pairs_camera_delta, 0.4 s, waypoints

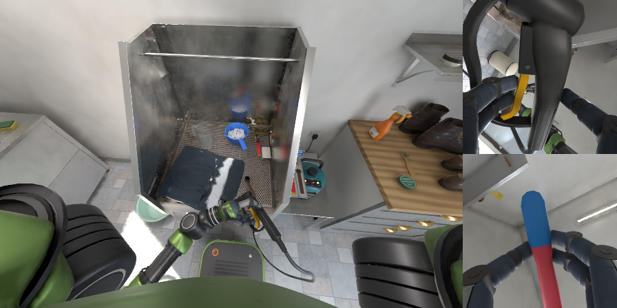R 682 409 581, 16 -94 -30, -94 -5 -35, 13, tips 0 -14 144, 12 17 146, -12 15 146. L 93 223 599, 92 12 38, 30 -84 -45, 46, tips 0 30 144, 12 -31 146, -12 -36 146. Base. Head 5 55. Camera 1651, 0 -57 -82

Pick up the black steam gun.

R: position x=+0 y=+0 z=+0 rotation rx=-0.1 ry=+0.0 rz=+0.0 grip=-13 thumb thumb_x=+0 thumb_y=+16 thumb_z=-7 index index_x=+0 index_y=-17 index_z=-7 middle middle_x=+0 middle_y=-14 middle_z=-6 | L: position x=-1 y=+4 z=-4 rotation rx=-1.5 ry=+0.1 rz=-0.6 grip=-15 thumb thumb_x=+0 thumb_y=-26 thumb_z=-9 index index_x=+0 index_y=+24 index_z=-7 middle middle_x=+0 middle_y=+22 middle_z=-6 | base forward=+0 left=+0 turn_left=+0.0 | head pan=-0.1 tilt=+0.0
